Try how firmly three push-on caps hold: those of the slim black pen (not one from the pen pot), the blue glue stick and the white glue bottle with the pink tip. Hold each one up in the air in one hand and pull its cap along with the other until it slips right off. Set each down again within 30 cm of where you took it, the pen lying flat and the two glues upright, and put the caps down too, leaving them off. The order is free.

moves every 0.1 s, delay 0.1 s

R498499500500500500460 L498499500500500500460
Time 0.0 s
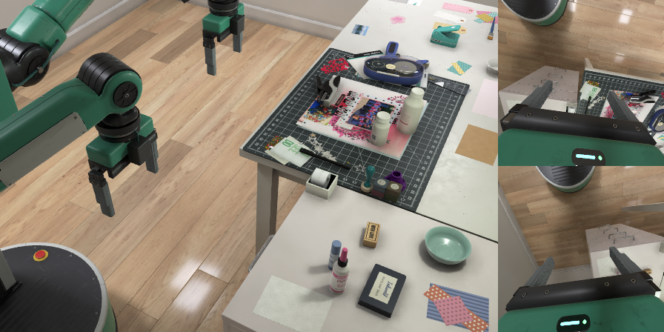C542 R451661413499600500548500588110e381626355 L488667529500600499548501588110e421616594

R501501501500502499460 L499504505499500498460
R506503504501506497460 L499512515498500496460
R508505506502508496460 L500517521497500494460
R508504506502508496470 L500517522497500494465
R507504504502508496500 L499515520498500495500
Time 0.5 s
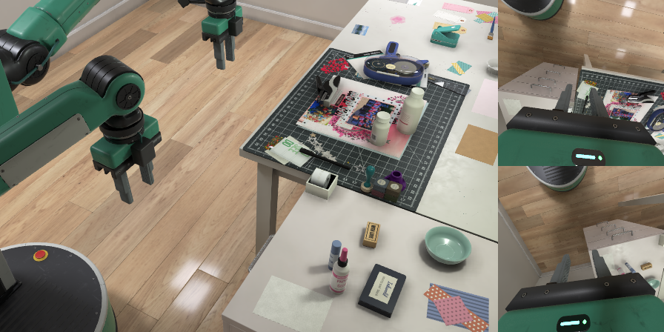C542 R454662415503600502555497583035e382627356 L488673535506600495548501588024e419624600

R507505503502508496500 L498515519498500495500e499561517
R507505504502508496500 L499515517498500495500e508587510
R508504505502507497500 L501516515498501495500e515600497
R508504505502507497500 L502518516498500496500e510584490
R507504504502507496500 L502516514498500495500e500558492
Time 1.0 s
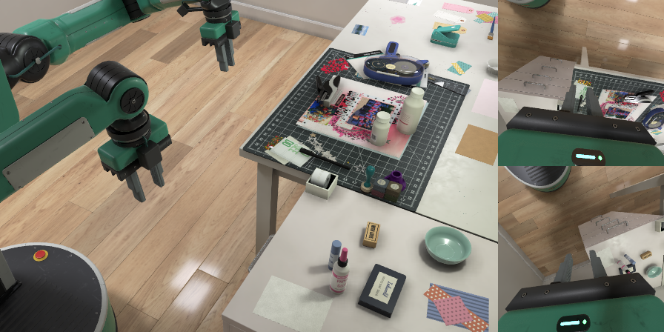C542 R459665417509600504566491574034e383628356 L489681543516598490549501587020e420664607

R505503503502507496500 L500515516498500495500e491539497
R507505505503509496500 L504519517497501494500e487537498
R513508508504513495500 L514530521496501492500e484544495
R518510510505516493500 L525538519496500491500
R519511512507517493500 L534538508497499492500
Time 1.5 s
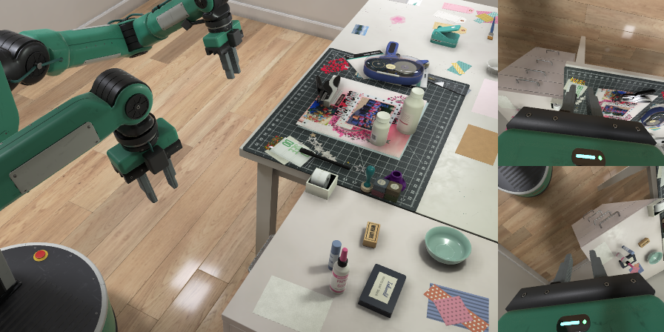C542 R464669420518598506578482560034e384630357 L494694553527595484549501587020e416690603

R518510511508516493500 L540531494498500495500
R518510510508516493500 L544524483499500497500
R517509509508516493500 L543517478500499499500e528480490
R516509510507515494500 L539512477501499500500e533487482
R515509509507514494500 L537508477501499501500e536501471
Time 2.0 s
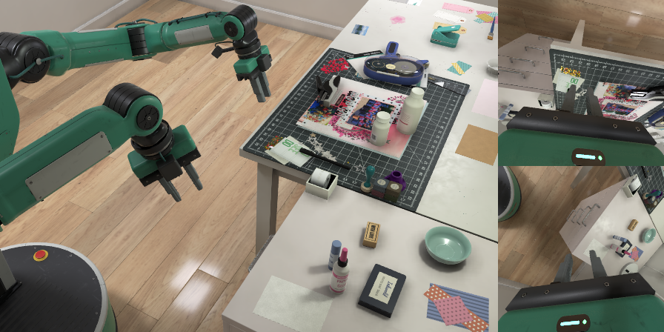C542 R475674426532594512588466532034e387634359 L516708547531593482549500587020e421691600

R516509510509514494500 L539508474e539507463
R517509510510515494500 L542509470501499502500e541508456
R517510511510515494500 L543509468
R517509511511515494500 L543509468501500502500
R517509511511515494500 L543509468501500502500
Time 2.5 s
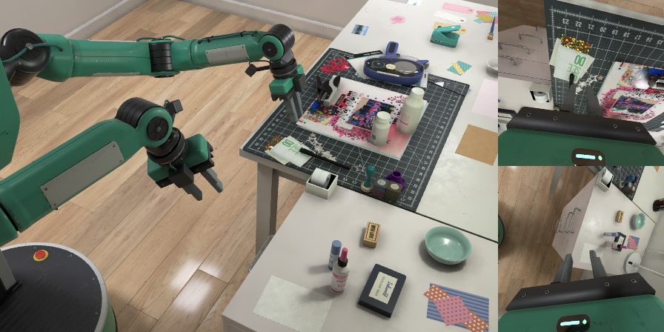C542 R484680431545588515589454501034e389639361 L537714531528595484549500587020e440694581

R518510511512514494500 L543508468501500502500
R518509511512514494500 L541510469501499501500
R517509510512514495500 L538512472501499501500
R517509511513514495500 L529517479
R517509511513513495500 L518519487501500500500
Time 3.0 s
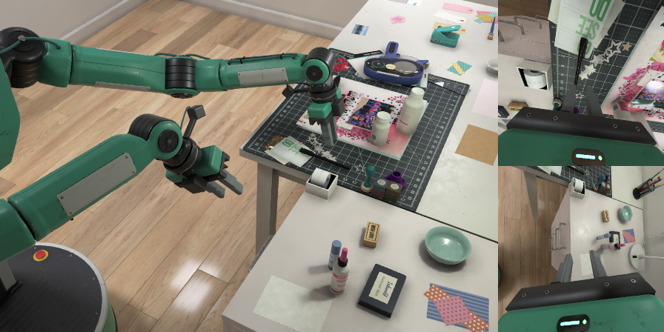C542 R494686437558579520580449468034e393646364 L559721514524596485549501587020e457691552

R515508510512511496500 L508518495
R513506508511509496500 L503512498
R508505506508507497500 L500506500
R504502503505505498500
R501500501
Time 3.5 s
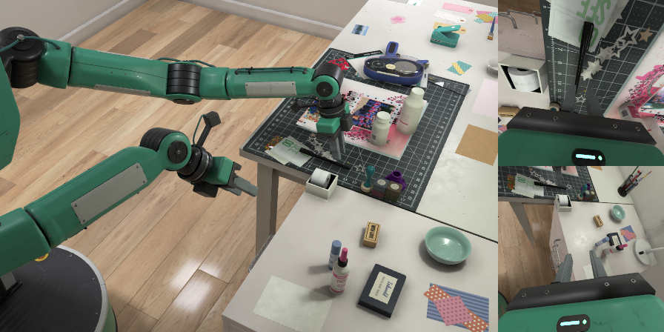C542 R501690441566572523570452447034e395653367 L562729512524596486550500587020e459690544

L498498500
hold
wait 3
L498497500
R498498499 L497496500
R497498499
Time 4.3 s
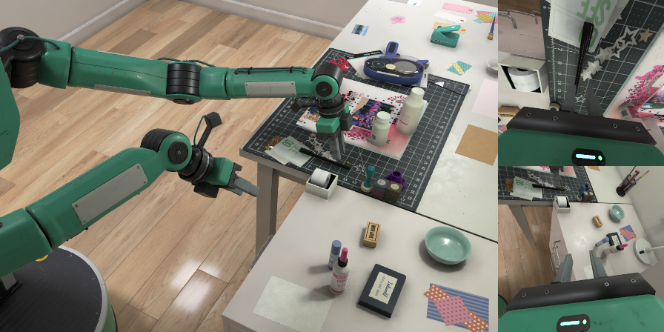C542 R502690442567571523569453444034e395653367 L562728512524596486549500587020e459690544

hold
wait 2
L498499499
L499499497
L500499495
L500499493
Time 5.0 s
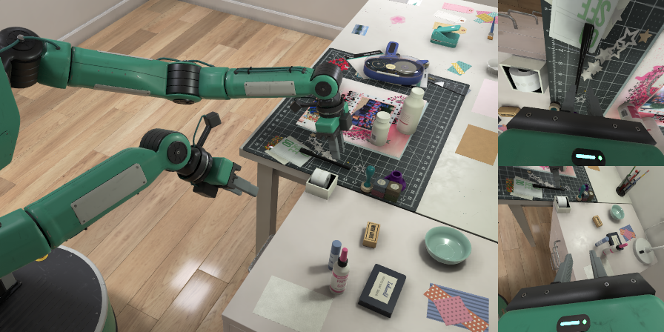C542 R502690441567571523569453444034e395653367 L562728512524596486549500587020e459690544

L500500494
L500500495
L500501496
L500503496
L499504497
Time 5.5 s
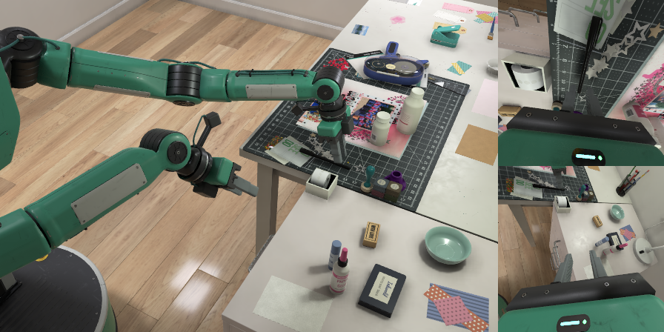C542 R502690441567571523569453444034e395653367 L563729509524596486549500587020e460690542

L498504498
L498504500
L498504500
L498504500
L498504499
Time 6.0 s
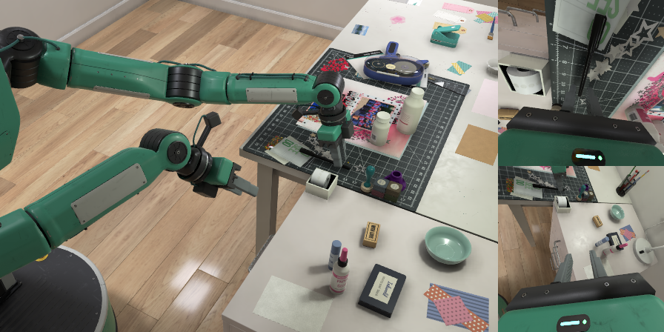C542 R502690441567571523569453444034e395653367 L563732508524596486549500587020e460691541

L499504500
L499504500
L498504500
L498504500
L498498500
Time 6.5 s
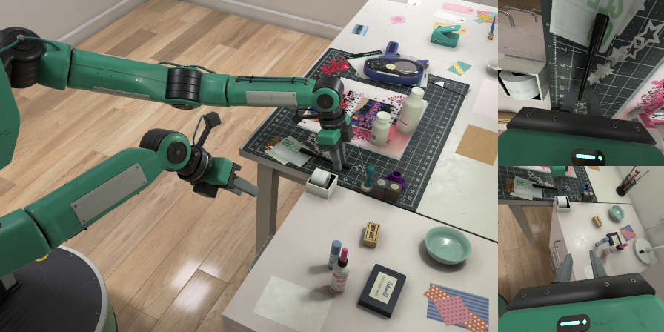C542 R502690441567571523569453444034e395653367 L563735508524596486549500587021e460692541

hold
hold
hold
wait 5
L498497499500500500480
hold
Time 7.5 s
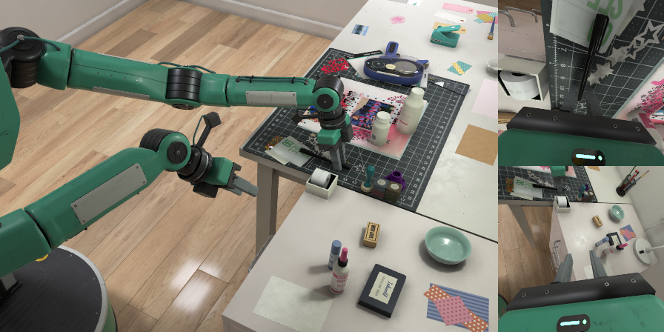C542 R502690441567571523569453444034e395653367 L563735508524596486549500587020e460692541

hold
hold
L499492500
L498481500
R500500501502501499500 L497467496500498500500
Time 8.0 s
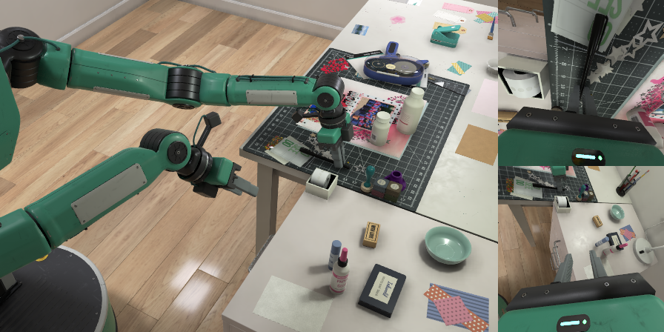C542 R502690441567571523569453444034e395653367 L563733508524596486549500587007e460691541

R504502503505503499500 L496456490501495500500
R509505506508506498500 L496457481501491501500
R514507508511509497500 L494467472501486501500
R516509510513510496500 L493480466500482501500
R516508511514510496500 L493488464500481501500
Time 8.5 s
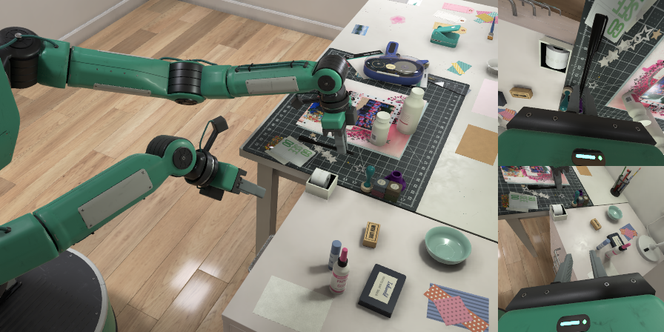C542 R507693444571566524561459432034e396658369 L561714499525596491535500594007e462685537

R516508510515510496500 L493492464501481501500
R516508510515509496500 L493493464501482500500
R516508509516509496500 L493493464500482500500
R515508510516509496500 L493493465500481499500
R515508510515508497500 L493493465501482499500
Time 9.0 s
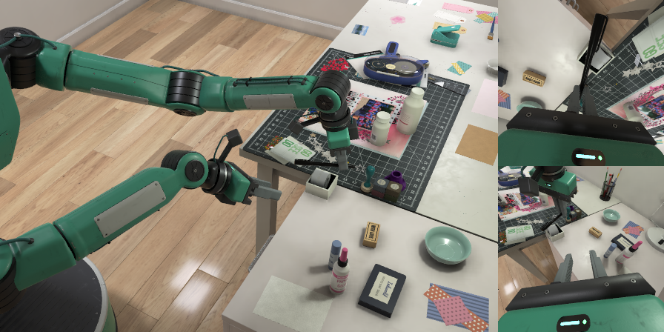C542 R515697449579555527547474415034e399669376 L559711483525597499505500600007e464684524

R514508509515507497500 L493493466501483499500
R512506507513506497500 L494493470500484499500
R509505504511505497500 L495494476500486499500
R507504501508504498500 L496494482500490499500
R504504498506503499500 L496496487500494499500
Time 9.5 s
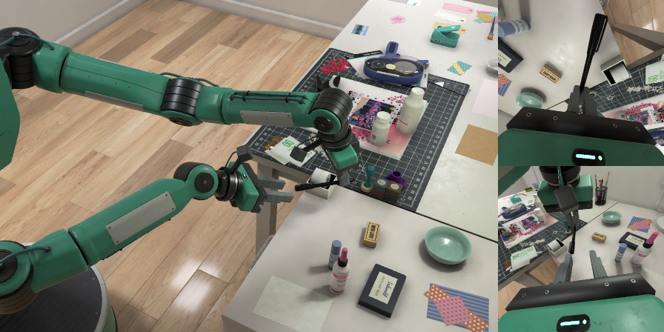C542 R523702453585543529534496406034e400680384 L556708465526596508473500596007e464680509

R501502498504502499500 L497498492500496499500
R500500498 L498498497
hold
hold
hold
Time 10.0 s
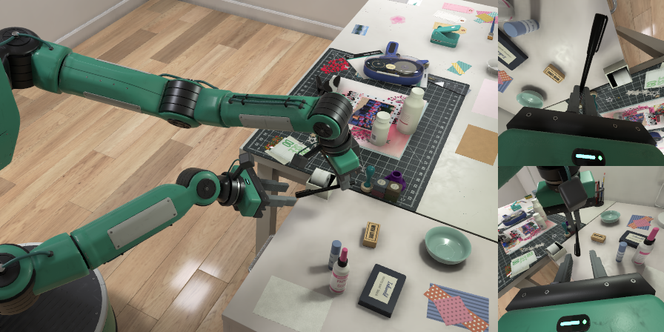C542 R525703452587541529532500405034e399684385 L555707463526596509468500595007e464679506

R504500505
R510502509
R513504510
R513505508
R511504505
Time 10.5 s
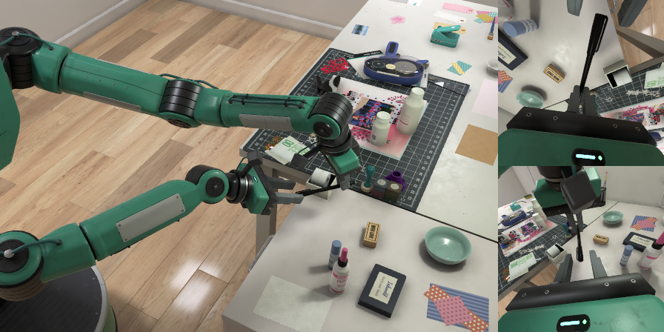C542 R530705456587541529532500405034e401682391 L555707463526596509468500595007e464679506

R507502503
R502501501
R499500500
hold
hold
hold
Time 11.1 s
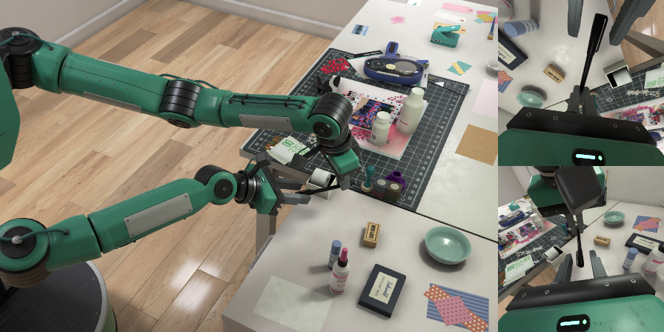C542 R533706457587541529532500405034e403681397 L555707463526596509468500595007e464679506

hold
hold
R497499500
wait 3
R498498500500499500466
hold
hold
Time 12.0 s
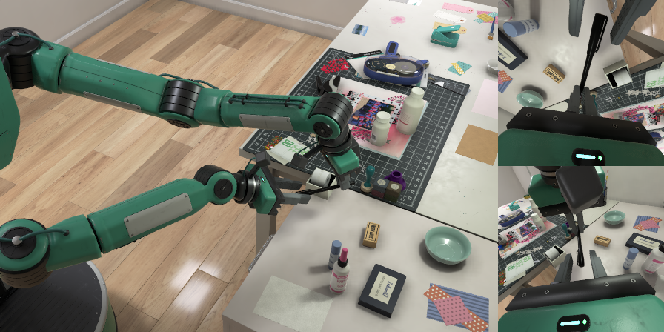C542 R533706457586541530532500405033e403681397 L555707463526596509468500595007e464679506

R498499499
hold
hold
R493499498
R484499494e496503482
R475499491
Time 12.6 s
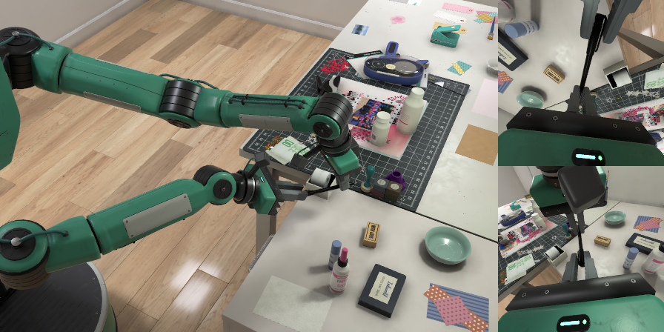C542 R532706457586540530533500405013e402681396 L555707462526596509468500595007e464679506

R471498489500500500500
R477504490500500501500 L498499503500502500500
R488515492499500503500 L499501511500506500500
R503530494498500504500 L501503521500511501500
R516539497498500505500 L503505529500515502500
